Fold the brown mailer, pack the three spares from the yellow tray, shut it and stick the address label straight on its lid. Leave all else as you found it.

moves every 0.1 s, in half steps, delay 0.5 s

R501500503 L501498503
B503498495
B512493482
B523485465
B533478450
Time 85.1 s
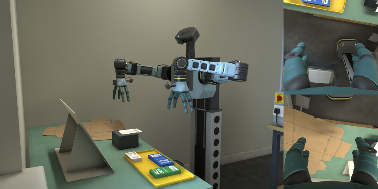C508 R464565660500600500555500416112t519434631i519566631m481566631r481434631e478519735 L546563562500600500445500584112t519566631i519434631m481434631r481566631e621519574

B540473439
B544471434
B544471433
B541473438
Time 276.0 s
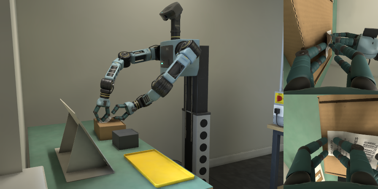C508 R434593640481598493592521533011t519485631i519513631m481513631r481486631e468502706 L455589648411534471467406489018t519517631i519483631m481480631r481517631e527539598

L507498505
R504514502 L508498506m500504498
L508498506
L508498506
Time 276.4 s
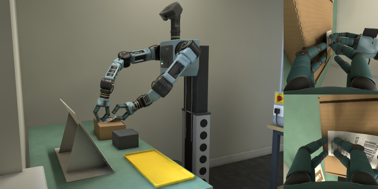C508 R433593640481598493592520533012t519485631i519514631m481514631r481486631e468501706 L456589648411534471467406489017t519517631i519483631m481481632r481517631e527540597

Rm500511503 L510498506m500505498
L510498506
L510498506m500505497
L510498506
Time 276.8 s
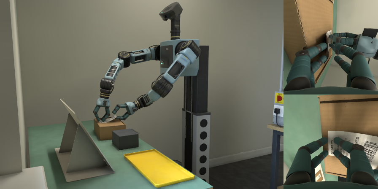C508 R433593640481598493592520533013t519485631i519514631m481514631r481486631e467501706 L456589648411534470467406489017t519517631i519483631m481482632r481517631e527540598

L510498506m500504498
Ri500511503 L506498502m500499501
Ri500511503
Rm500512503 Lm500498501
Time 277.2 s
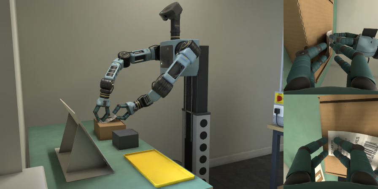C508 R433593640481598493592520533013t519485631i519514631m481514631r481486631e467501706 L457588648411534470468406489017t519517631i519483631m481482632r481517631e527540598

hold
Lm500499500
hold
hold
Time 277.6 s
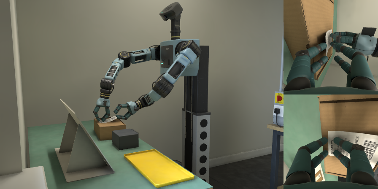C508 R433593640481598493592521533012t519485631i519514631m481514631r481486631e468502706 L459588649411534471467406489017t519517631i519483631m481485631r481517631e528540598

hold
hold
Rm500512504 L498500499
hold
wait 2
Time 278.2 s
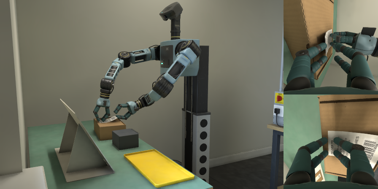C508 R433593640481598493592521533012t519485631i519514631m481514631r481486631e468502706 L459588649411534471467406489017t519517631i519483631m481483631r481517631e528540598

Ri500512503 L507496503502500496500t500506500i500494500m500494500r500506500
L516490504503500493500t500518500i500482500m500482500r500518500
R509514504 L528478505506500485500t500529500i500471500m500471500r500529500
R517514507m500513503 L536466497507500479500t500526500i500473500m500473500r500527500
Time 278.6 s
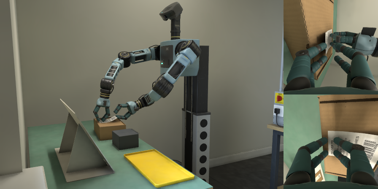C508 R433593640481598493592521533012t519485631i519514631m481514631r481486631e468502706 L458588649411534471467406489017t519517631i519483631m481483631r481517631e528540598

R524514510 L539454462510498472500
R531514513 L538448423511498468500r500509499
R538514513i500513504m500515504 L536448393512498466500
R541514515 L532450381513498464500
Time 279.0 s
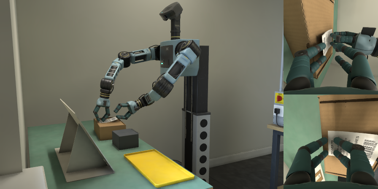C508 R433593640481598493592521533013t519485631i519514631m481514631r481486631e467501706 L460587650412537471465407488036t519527632i519474631m481474631r481526632e528540596

R545512517m500516504 L525454376513498464500
R550514521i500515504 L522456375511498463500e566412399
R552514521m500517504 L518460373511498463500
R554514522i500515504m500517504 L514462372511498463500
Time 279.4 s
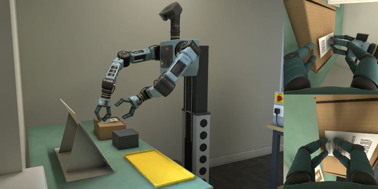C508 R436594641480598493592521533011t519485631i519513630m481513631r481486631e466500708 L467580642420553473450415483080t519548631i519452631m481452631r481548631e532534582

R550514521 L511464370513498464500
R546514519i500515504m500517504 L507466378512498466500
R534512516m500518504e497510512 L506474414509498478500
R523510512i500516504e498516510
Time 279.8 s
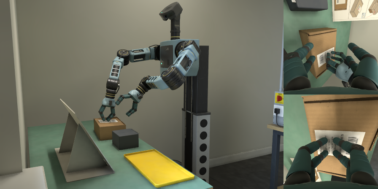C508 R443594643480598493592521532011t519485631i519513630m481513631r481486631e465497710 L471573621433571478433430477081t519548631i519451631m481452631r481548631e543520564

R511492509i500516504
R498476504501500498500
R468470493505500489500
R439474479508500480500i500499500m500501500
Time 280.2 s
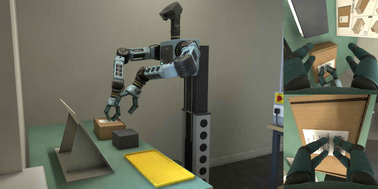C508 R451594646480598493592521533011t519485631i519513631m481513631r481486631e465495712 L473567599450585483420447472081t519548631i519451631m481452631r481549631e555507556

R432490476509500473500i500490498m500489498
R441508480508500475500i500487497m500486497
R464522487505500483500i500490497m500488497
R483530495 L501500503
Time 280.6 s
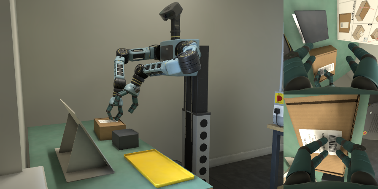C508 R452592646481598493592520533024t519485631i519526634m481527634r481486631e464495714 L473566596452586484419450471081t519548631i519451631m481452631r481549631e556507555

R496528500
R501522503
R503516503
hold
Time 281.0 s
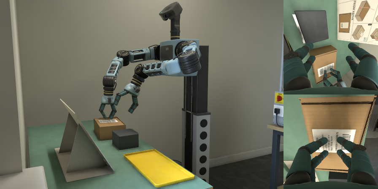C508 R441591642496600499594504533017t519485631i519518633m481519633r481486631e467502707 L473566596452586483419450471081t519548631i519451631m481452631r481549631e556507555

hold
Rr500499500
Rr500499501
R501510503498500499500t500493500i500507500m500507500r500492501
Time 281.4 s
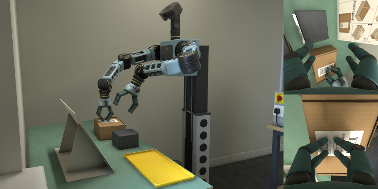C508 R440594642498600499594502533013t519485631i519515631m481515631r481486631e469505705 L474566596452586483419449471081t519548631i519451631m481452631r481549631e556507555

R501490503t500478500i500521500m500521500r500477500
R500466506t500462499i500538499m500538499r500460499
R495436524500500500500t500457496i500540497m500537498r500454496
R492416544t500481499i500521499m500520499r500478499
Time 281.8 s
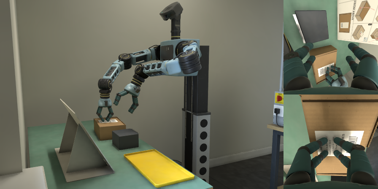C508 R440594642497600500594503534013t519485631i519515631m481515631r481486630e469505705 L474566596452586483419449471081t519548631i519451631m481452631r481549631e556507555

R490414565501500498500t500498500i500506500m500506500r500495500
R489420578t500507502i500497501r500506501
R487432588m500498501
R487440594502500496500r500503501
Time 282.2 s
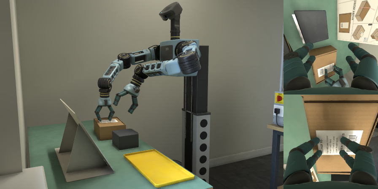C508 R439590643498600499594503534075t519452630i519544631m481543631r481455631e467502708 L473567595452586484419450471081t519548631i519451631m481452631r481549631e556507555

R489450599
R489456604t500501500
R492464607
R494472604e510476584
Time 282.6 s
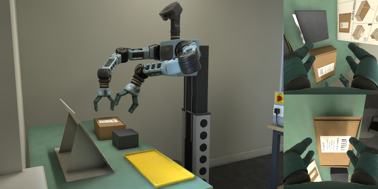C508 R437576654498600499594502534083t519450631i519550631m481550631r481450631e462491722 L473566596452586483419449471081t519548631i519451631m481452631r481549631e556507555

R495482574502500496500
hold
R501496513
R501498503502500501500
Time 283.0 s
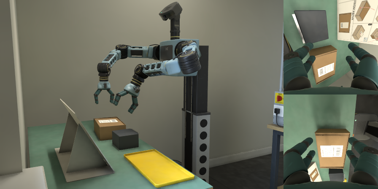C508 R435568671499600499594501534081t519451631i519549631m481549631r481451631e462485739 L473566596452586484419450471081t519548631i519451631m481452631r481549631e556507555

hold
hold
hold
hold
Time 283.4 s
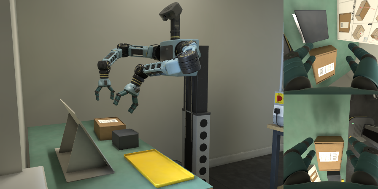C508 R435566681501600499594500534081t519451631i519549631m481549631r481451631e463483746 L473566596452586483419450471081t519548631i519451631m481452631r481549631e556507555

hold
hold
hold
hold
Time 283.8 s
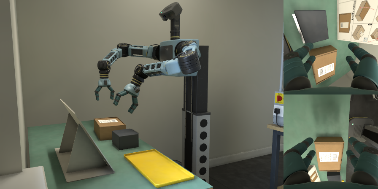C508 R435566681500600500594500534081t519451631i519549631m481549631r481451631e463483746 L473566596452586483419450471081t519548631i519451631m481452631r481549631e556507555

hold
hold
hold
hold
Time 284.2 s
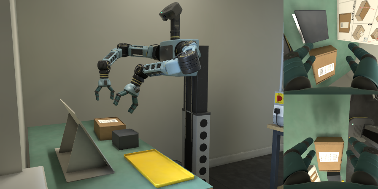C508 R435566681500600500594500534081t519451631i519549631m481549631r481451631e463483746 L473566596452586483419450471081t519548631i519451631m481452631r481549631e556507555

hold
hold
hold
hold
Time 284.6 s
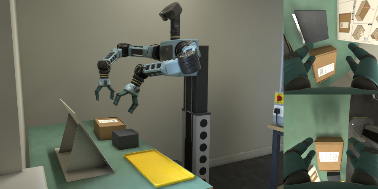C508 R435566681500600500594500534081t519451631i519549631m481549631r481451631e463483746 L473566596452586483419450471081t519548631i519451631m481452631r481549631e556507555

done
